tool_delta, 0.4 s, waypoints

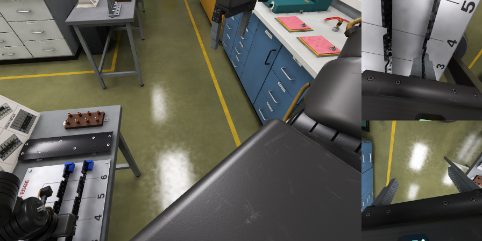R 142 256 510, 0 100 0, -78 0 -63, 110. L -340 626 57, 0 100 0, 99 0 12, 3. Base. Camera 1519, 0 79 61, 100 0 0

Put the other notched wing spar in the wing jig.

R500500500 L500500511500500500497
